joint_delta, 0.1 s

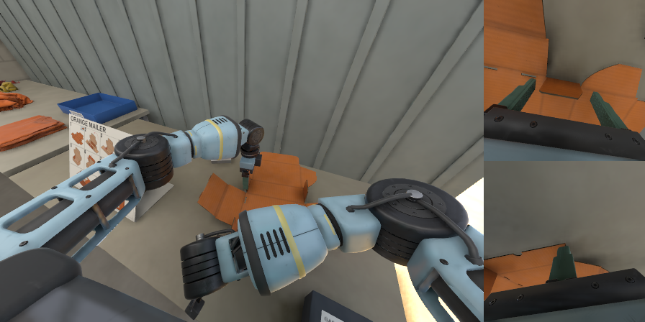R joints 112 -9 -106 107 58 -88 118, 357 111 49, 41 2 -91, -6 100 -1, 0. L joints 111 12 -94 50 89 -81 -50, 654 129 58, 1 0 -100, 100 4 1, 100. Torso joints 399. Base. Camera 198 24 533, 73 22 -64, 28 -96 0

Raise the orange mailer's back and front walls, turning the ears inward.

R500506500488499508485500 L499519499544495501526500 B500500500
